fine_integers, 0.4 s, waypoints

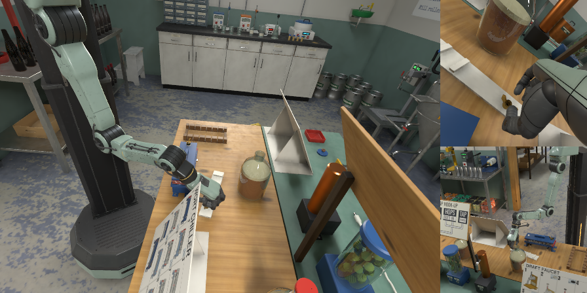R 544 311 34, 0 0 -100, 60 80 0, 15, tips 22 32 128, 23 81 130, 8 53 90, -13 48 80. Base. Camera 1025 3 757, -65 46 -61, 52 85 9
54436,31066,3382,-9997,-29758,-6,1516,2204,3246,12814,2319,8073,13039,788,5269,8985,-1347,4823,7954,0,0,0

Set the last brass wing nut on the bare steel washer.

54403,31062,1389,-10020,-29779,-8,1426,2194,3278,12818,2239,8058,13034,783,5227,9037,-1351,4843,7922,2,-1,1
